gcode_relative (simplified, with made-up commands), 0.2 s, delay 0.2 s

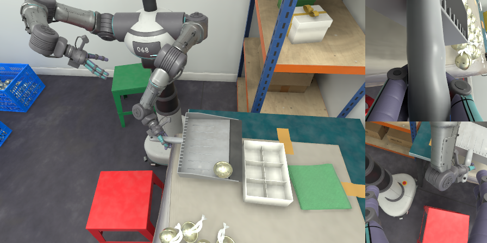R 303 -82 356, -20 71 -67, 93 36 10, 83, tips 0 -50 96, 8 49 97, -8 49 97. L 426 118 92, 61 64 -45, 67 -12 73, 0, tips 0 -4 90, 8 7 92, -8 16 88. Camera 817 271 776, -59 -14 -79, -14 99 -7

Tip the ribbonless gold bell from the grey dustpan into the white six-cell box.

T2 G91 G1 X-6.7 Y0.5 Z-0.1 A0.4 B-0.2 C0.4 S0.1
